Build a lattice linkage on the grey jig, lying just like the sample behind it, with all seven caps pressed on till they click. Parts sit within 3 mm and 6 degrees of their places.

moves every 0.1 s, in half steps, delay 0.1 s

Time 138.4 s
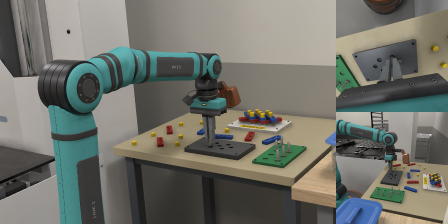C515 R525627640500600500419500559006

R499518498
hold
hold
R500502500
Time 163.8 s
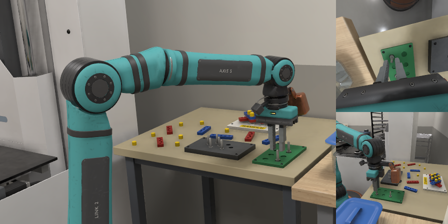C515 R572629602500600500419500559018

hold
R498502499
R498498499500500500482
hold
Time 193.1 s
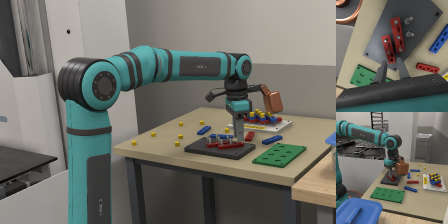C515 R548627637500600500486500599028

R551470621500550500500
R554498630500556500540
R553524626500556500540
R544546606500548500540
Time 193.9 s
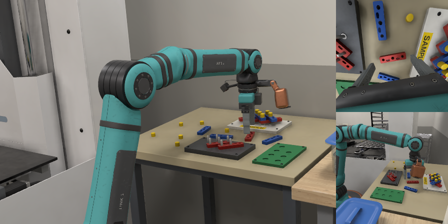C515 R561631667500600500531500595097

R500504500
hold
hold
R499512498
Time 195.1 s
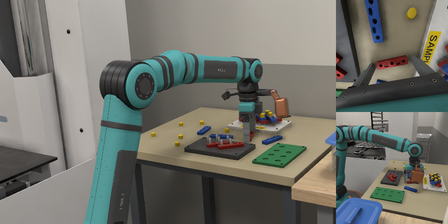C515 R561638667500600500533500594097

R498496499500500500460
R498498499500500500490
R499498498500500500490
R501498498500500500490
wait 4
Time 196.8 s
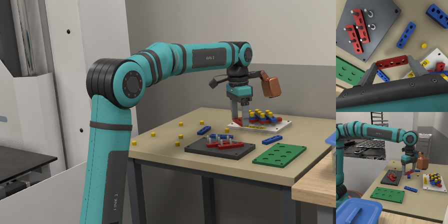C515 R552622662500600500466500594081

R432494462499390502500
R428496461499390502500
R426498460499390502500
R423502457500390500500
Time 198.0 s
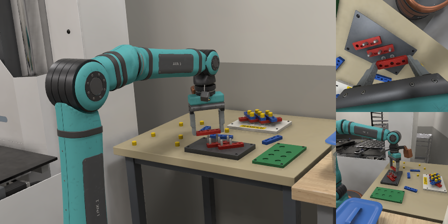C515 R524625648500600500401500486081

hold
R499500498
R499504498
R499510498
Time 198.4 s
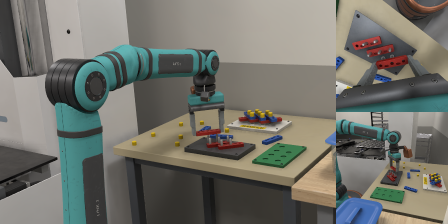C515 R524625648500600500401500485081

R498516499
R498514499
R498510499
hold
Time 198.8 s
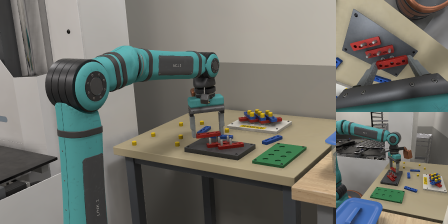C515 R524628648500600500401500485081

hold
hold
R501508498
R501518498
R501526498
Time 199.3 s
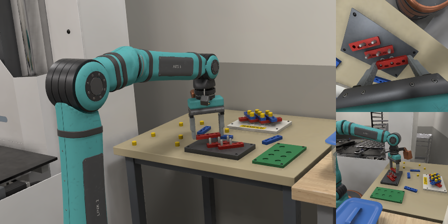C515 R524629648500600500401500485081

R499528498
R499522498
R499516498
hold
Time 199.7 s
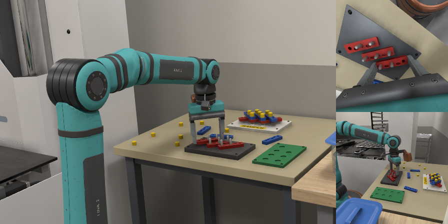C515 R524633648500600500401500485081

hold
hold
R499500498500500500510
hold
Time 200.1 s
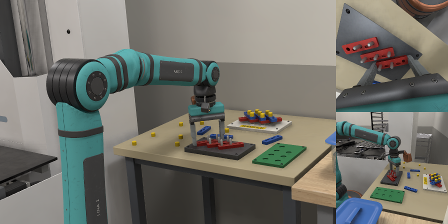C515 R524634648500600500401500485081

hold
hold
R501492498
R501468498
R506440500500498500500
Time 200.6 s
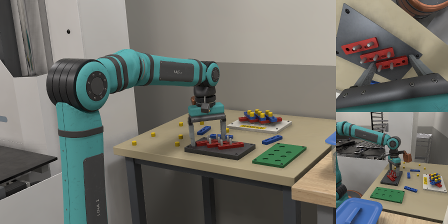C515 R524634647500600500401500485091

R535426502500492500500
R571430506500484500500
R607452510500474500500
R630472512500468500507
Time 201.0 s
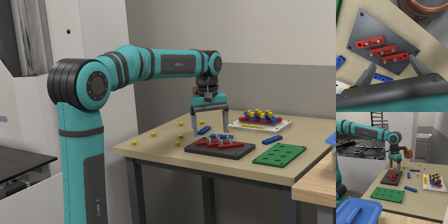C515 R528625648500600500402500482091

R639488515500462500500
R642496514500460500500
R644500514500458500500
R642504514500458500500
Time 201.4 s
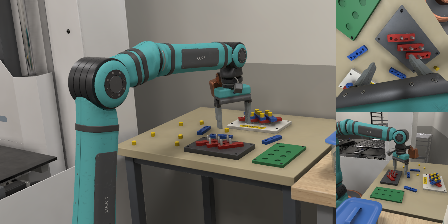C515 R549622651500600500407500463095

R633522513501462498500
R619540511501466498500
R588554506501476498500
R555556505501482498500
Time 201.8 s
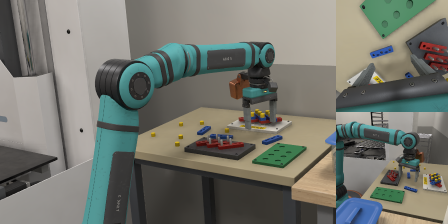C515 R571624653500600500417500444098

R525542501
hold
hold
hold
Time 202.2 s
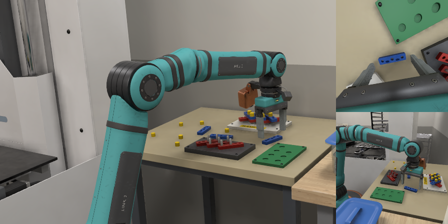C515 R578632654500600500422500438098

hold
R498512499
R499524498
R499532498
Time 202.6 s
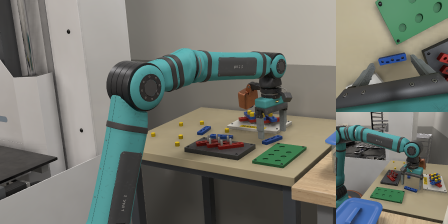C515 R578633654500600500422500438098

R499528498
R498518499
hold
hold
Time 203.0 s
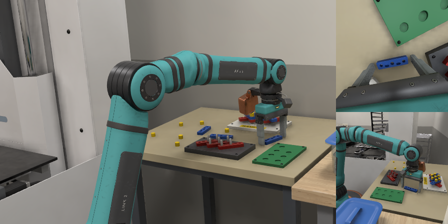C515 R578638654500600500422500438098

R499498498500500500460
R499498498500500500460
R499498498500500500460
R498496499500500500490
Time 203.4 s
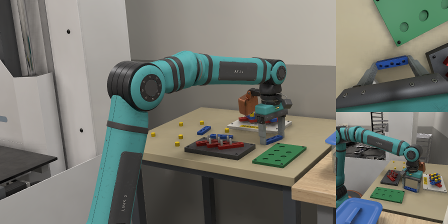C515 R578638654500600500422500438081

R498496499500500500490
R498496499500500500490
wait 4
R497470497500512500500
R493440496500528500500
R473416492500556500500
R454412487500582500500
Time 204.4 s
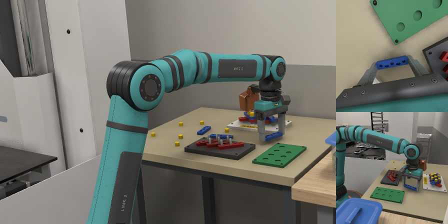C515 R577633653500600500417500444081

R433428481500600500500
R421448477500608500500
R417470476500610500500
R415484476500610500500
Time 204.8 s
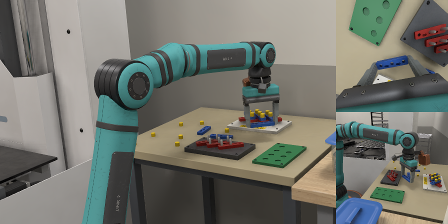C515 R568622651500600500400500495081

R415492476500612500500
R415496476500612500500
R414498475500612500500
R412498475500612500500
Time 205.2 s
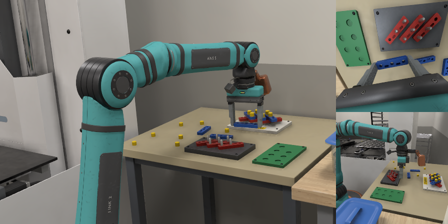C515 R554621647500600500415500553081

R406502473500612500500
R402506472500606500500
R412514475500590500500
R431520480500568500500
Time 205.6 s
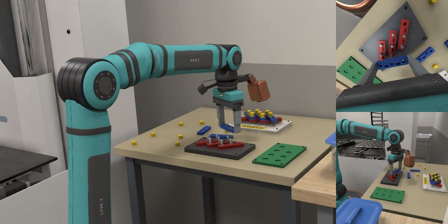C515 R540622643500600500461500592081

R458518488500540500500
hold
R491502495
R497498497500502500500
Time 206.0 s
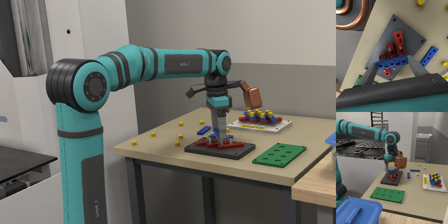C515 R533625641500600500483500599081

hold
R498498499500502500500
hold
hold
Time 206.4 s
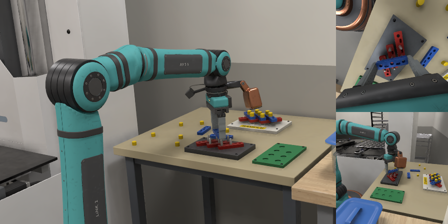C515 R533625641500600500484500599081

hold
R499502498
R499506498
R499512498
R499514498
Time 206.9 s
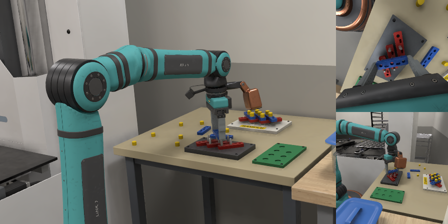C515 R532626641500600500484500599081

R499512498
hold
hold
hold
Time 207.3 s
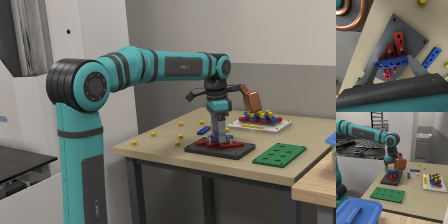C515 R532628641500600500484500599081

hold
R500508500
R500518500
R500520500
R499514498
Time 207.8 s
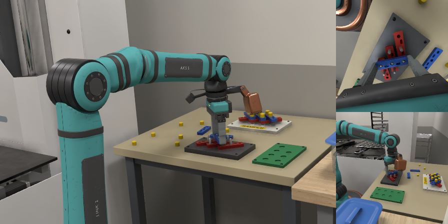C515 R533630641500600500484500599081

R499506498
hold
hold
hold
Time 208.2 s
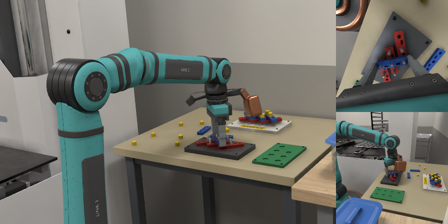C515 R532631641500600500484500599081

R498498499500500500510
hold
hold
hold
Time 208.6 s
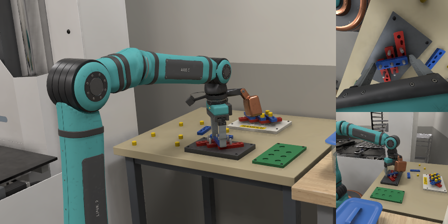C515 R532631641500600500484500599091

R501494498
R499470502500496500500
R501446511500490500500
R506438545500466500500
R511446584500438500500
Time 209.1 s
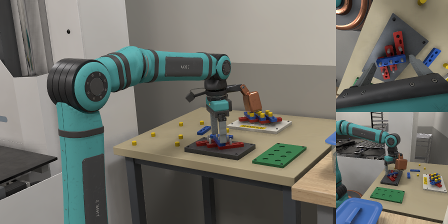C515 R533627642500600500481500598091

R517470615500412500500
R517490628500398500506
R515516623500396500500
R514538610502402501500
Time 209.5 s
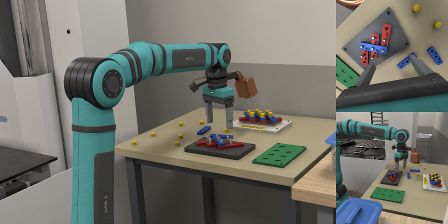C515 R535622659500600499440501580097

R510554582502422501500
R507556550502444501500
R502542521502468501500
hold
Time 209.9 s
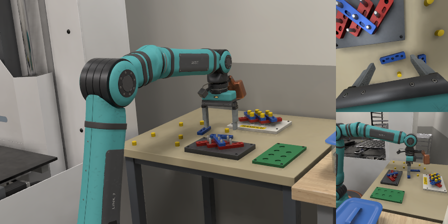C515 R537630673500600499412501548097

hold
hold
hold
hold
R501512498
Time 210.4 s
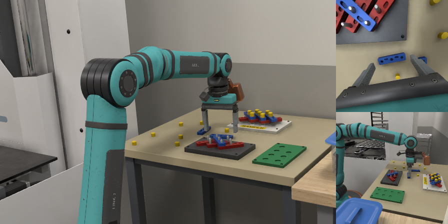C515 R537632673500600500410500544097

R501524496500502500500
R501532496
R501528498
R499516498
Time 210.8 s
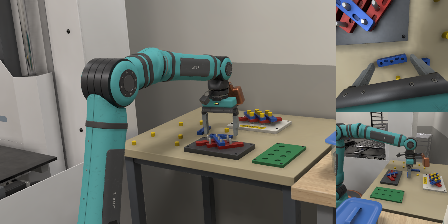C515 R537636673500600500411500545097

R499508498
hold
R499498498500500500460
R501498498500500500460
